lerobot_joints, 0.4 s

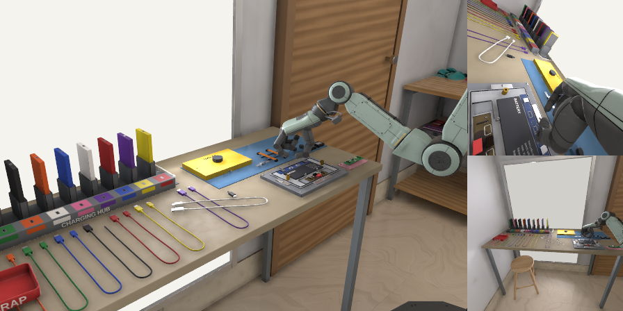R joints 38 10 108 18 -81 -26, 554 -263 842, 6 -1 -100, 99 -15 6, 6, tips 22 38 129, 24 75 131, 8 53 90, -13 48 80. Torso joints 619. Base. Camera 767 991 1388, -2 -92 -39, -100 1 1
{"j1.pos": 37.8, "j2.pos": 9.6, "j3.pos": 108.1, "j4.pos": 18.4, "j5.pos": -81.3, "j6.pos": -25.8, "grip.pos": 5, "thumb_x.pos": 22.1, "thumb_y.pos": 38.1, "thumb_z.pos": 129.2, "index_x.pos": 24.0, "index_y.pos": 74.6, "index_z.pos": 130.7, "middle_x.pos": 8.0, "middle_y.pos": 52.5, "middle_z.pos": 89.8, "ring_x.pos": -13.3, "ring_y.pos": 48.4, "ring_z.pos": 79.5, "t1.pos": 619.0, "forward.pos": 0.0, "left.pos": 0.0, "turn_left.pos": 0.0}

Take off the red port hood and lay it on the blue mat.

{"j1.pos": 30.5, "j2.pos": 1.3, "j3.pos": 118.2, "j4.pos": 2.6, "j5.pos": -78.9, "j6.pos": -3.7, "grip.pos": 6, "thumb_x.pos": 22.3, "thumb_y.pos": 38.0, "thumb_z.pos": 128.3, "index_x.pos": 24.0, "index_y.pos": 74.5, "index_z.pos": 130.6, "middle_x.pos": 8.0, "middle_y.pos": 52.1, "middle_z.pos": 89.2, "ring_x.pos": -13.3, "ring_y.pos": 48.4, "ring_z.pos": 79.6, "t1.pos": 619.0, "forward.pos": 0.0, "left.pos": 0.0, "turn_left.pos": 0.0}
